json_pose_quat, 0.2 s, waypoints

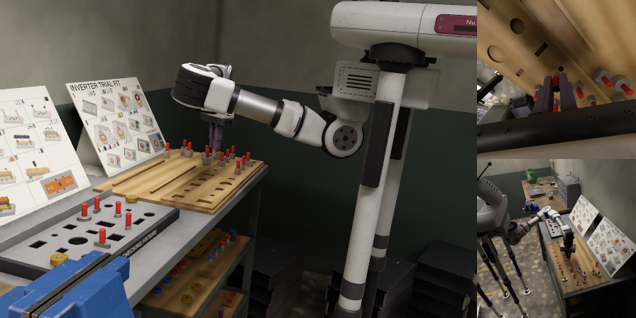R 661 -161 967, 0 -1 -100, 94 -35 0, 11. Camera -30 1107 1294, 42 -87 -25, -89 -45 9
{"arm": {"position": [0.661, -0.161, 0.967], "rotation": [0.004, 0.822, 0.569, -0.003], "gripper": 0.011}}

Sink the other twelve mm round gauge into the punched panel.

{"arm": {"position": [0.660, -0.111, 0.976], "rotation": [0.003, 0.822, 0.569, -0.004], "gripper": 0.000}}
